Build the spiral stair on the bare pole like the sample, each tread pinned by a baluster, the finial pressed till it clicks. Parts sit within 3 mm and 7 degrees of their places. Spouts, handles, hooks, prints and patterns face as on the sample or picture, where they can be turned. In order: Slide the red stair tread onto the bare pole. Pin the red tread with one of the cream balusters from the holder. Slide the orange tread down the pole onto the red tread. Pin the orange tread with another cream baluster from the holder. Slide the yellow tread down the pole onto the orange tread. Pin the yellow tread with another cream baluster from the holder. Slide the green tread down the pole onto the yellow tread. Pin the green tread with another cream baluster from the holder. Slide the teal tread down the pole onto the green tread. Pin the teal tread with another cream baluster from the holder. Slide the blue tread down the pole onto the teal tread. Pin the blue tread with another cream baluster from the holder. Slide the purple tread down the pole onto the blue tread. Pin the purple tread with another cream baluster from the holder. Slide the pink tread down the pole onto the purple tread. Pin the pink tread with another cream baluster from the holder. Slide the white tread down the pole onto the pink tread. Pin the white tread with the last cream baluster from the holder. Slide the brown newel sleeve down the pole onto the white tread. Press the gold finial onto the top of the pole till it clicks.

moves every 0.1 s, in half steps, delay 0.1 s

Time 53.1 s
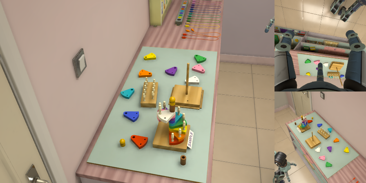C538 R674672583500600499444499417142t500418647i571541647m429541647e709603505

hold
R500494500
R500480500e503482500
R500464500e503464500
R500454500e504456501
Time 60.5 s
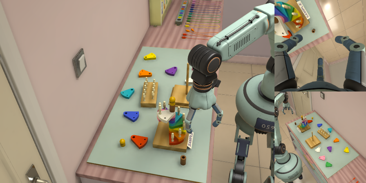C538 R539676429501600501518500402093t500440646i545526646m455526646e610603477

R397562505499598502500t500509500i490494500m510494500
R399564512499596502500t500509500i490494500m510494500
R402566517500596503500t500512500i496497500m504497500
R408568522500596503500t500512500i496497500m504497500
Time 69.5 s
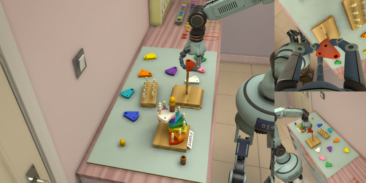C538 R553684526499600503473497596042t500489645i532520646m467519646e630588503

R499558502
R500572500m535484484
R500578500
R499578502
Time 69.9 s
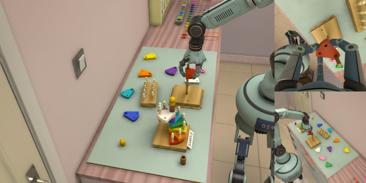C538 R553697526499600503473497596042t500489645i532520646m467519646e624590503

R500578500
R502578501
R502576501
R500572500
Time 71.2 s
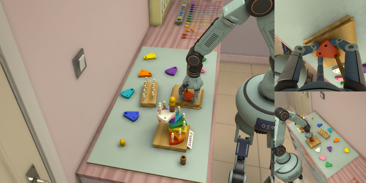C538 R553729526499600503472497596042t500489645i533520646m467519646e603598506

Rt500491498i513508500m488507500
Rt500490499i513509500m488508500
Rt500498501i505503500m495503500
Rt500501502i498498500m502498500
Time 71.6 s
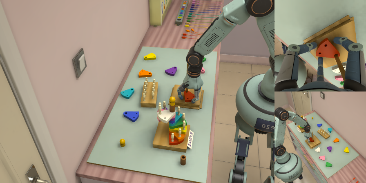C538 R553729526499600503472497596065t500479644i544526647m457525646e603598506

Rt500503502i496496500m505497500
Ri496497500m504497500
Rt500501501
Rm501499500
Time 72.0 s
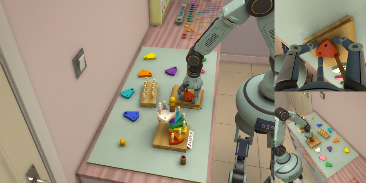C538 R553729526499600503472497596060t500481646i542524647m460524646e603598506

Rm501499500
hold
R500498500
R500480500
R499460502
R500442500
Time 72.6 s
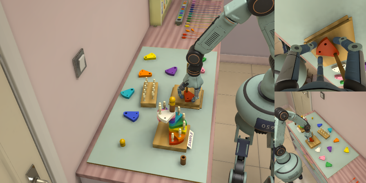C538 R553726526499600503471497596059t500481647i541524647m461523646e605597506

R500438500
R500460500
R500486500
hold
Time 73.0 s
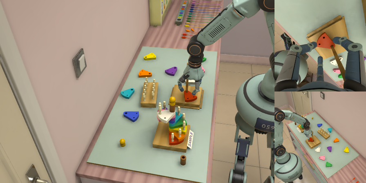C538 R553716526499600503472497596059t500481647i541524647m461523646e613594505

hold
R489498491t500496500i495497500m505497500
R474496481i490494500m510494500
R455492470t500497500i490494500m510494500
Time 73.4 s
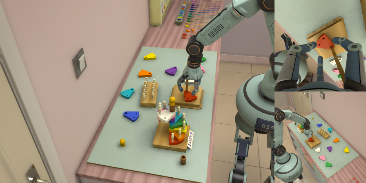C538 R551716525499600503472497596056t500479647i539522647m463521647e612594505

R436486464i490494500m510494500
R425484474500494500500i489494500m510494500
R420482493500486500500i489494500m509495500
R418480526498472499500t500503499i497498499m503498499
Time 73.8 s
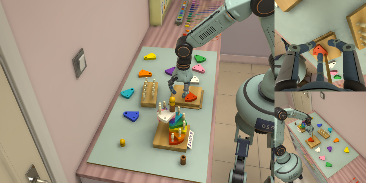C538 R537713519499600503468497595038t500477647i526515647m475514647e606597504

R423480555497458500500t500510496i490494495m510494495
R429484579497450500500t500502499i497498499m503498499
R439486592498446499500t500504499i491495498m508496498
R448494600500446500500t500506498i489494496m511494496
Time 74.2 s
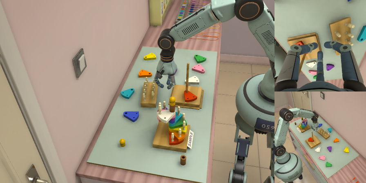C538 R520709531500600501440499580023t500483645i518510644m483510644e595603510

R455502601500446500500t500495502i502501502m497502502
R461512590498446499500
R467520577498448499500
R475520555500458500500
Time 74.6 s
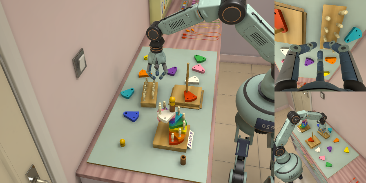C538 R510710552501600499413501549025t500479646i518510646m482510646e585612522

R484516531502472501500
R493508515502486501500
hold
R500500500
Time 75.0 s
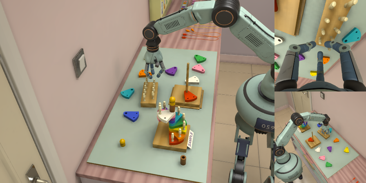C538 R507713558501600499406501533029t500478647i519511646m480511646e581617527

hold
R500502500
R500512500
R502524501
R500534500
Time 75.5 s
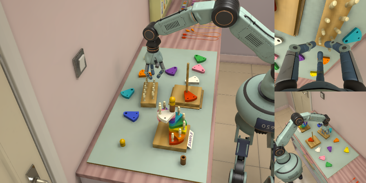C538 R507715558501600499406501533029t500478647i519511646m480511646e580618528

R500538500
R500534500
R500526500
R500518500
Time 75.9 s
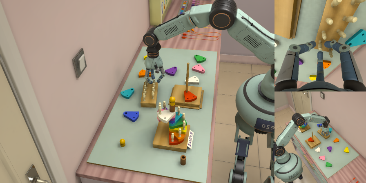C538 R507721558501600499406501533029t500478647i519511646m480511646e578620528

R500512500
hold
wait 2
Rt500505500i496498500m504498500
hold
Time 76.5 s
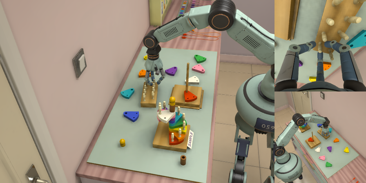C538 R507724558501600499406501533029t500478647i519511646m480511646e577621528

Rt500505500i496498500m504498500
Rt500505500i496498500m504498500
Rt500505500i496498500m504498500
Rt500505500i496497500m504497500
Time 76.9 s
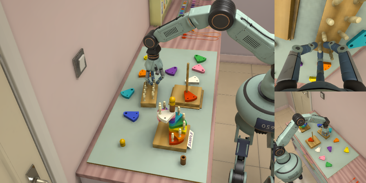C538 R507724558501600499406501533019t500484647i515509647m485509646e577621528

Rt500505500i496497500m504497500
Rt500505500i496497500m504497500
Rt500501500i495497500m505497500
Rt500505497i493496496m507496496
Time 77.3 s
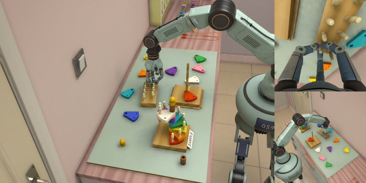C538 R507724558501600499406501533009t500489647i512506647m488507647e577621528

Rt500511494i486492491m513492491
Rt500516491i481490486m519490487
hold
Rm518491488
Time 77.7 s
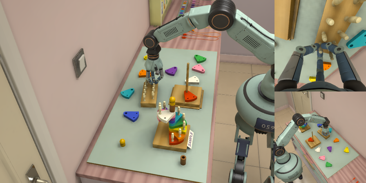C538 R507724558501600499406501533006t500490646i510505646m490505646e577621528

Rt500514492
hold
hold
R500486500
R501468498
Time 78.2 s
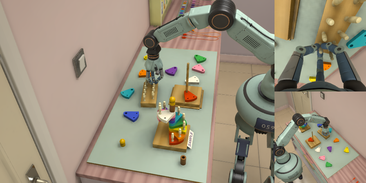C538 R507724558501600499406501533005t500491646i510505646m490505646e577621528

R503452497
R504444493
R513442472
R524444447
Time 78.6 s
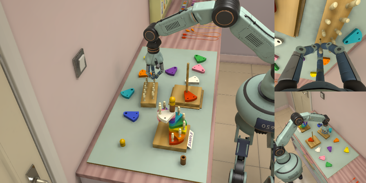C538 R508713557500600499406500533005t500491646i510505646m490505646e581617527

R537452424500498500500
R550462412500494500500
R565476411500488497500
R575490414500480497500
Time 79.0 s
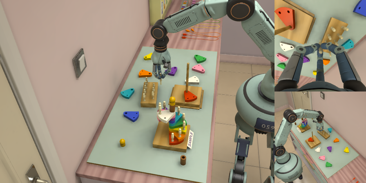C538 R517703540500600500405500530005t500491646i510505646m490505646e591606517

R586506429498474499500
R592518446498472499500
R588526470498472499500
R578530487498474499500
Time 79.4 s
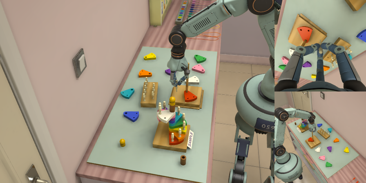C538 R537705526500600500401500511005t500491646i510505646m490505646e605597508

R558526502500478500500
R536518507501484498500
R516510503500492497500
hold
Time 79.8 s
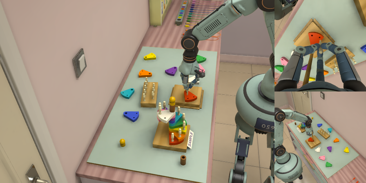C538 R548710527501600500400501497005t500491646i510505646m490505646e612594506

hold
R500500500500500500500
R500502500
R500512500500500503500
R502522501
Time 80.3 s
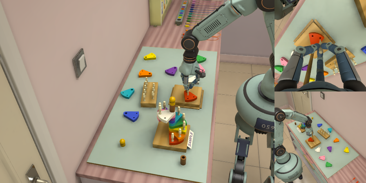C538 R548711527501600500400501496005t500491646i510505646m490505646e612594506

R502524501
R500520500
R500518500
R500518500
